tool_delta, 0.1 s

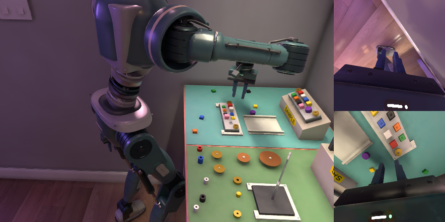R 319 585 968, 0 100 0, -92 0 39, 29. L -304 1051 1117, -1 100 -3, 84 3 55, 21. Base. Camera 1454, 1 57 82, 100 -1 0

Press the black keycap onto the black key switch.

R472495500500499518500 L500500500 B500500500
